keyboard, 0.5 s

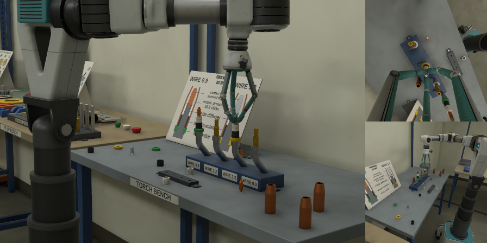R 160 291 1769, 0 100 0, -93 0 38, 5, tips 0 -9 199, 9 4 200, -6 5 199. Base. Camera 482, 0 17 99, 100 -1 0

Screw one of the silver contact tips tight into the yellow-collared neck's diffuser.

> r1 q1 z4 thumb -1 -20 8 index 33 8 14 middle -23 22 14
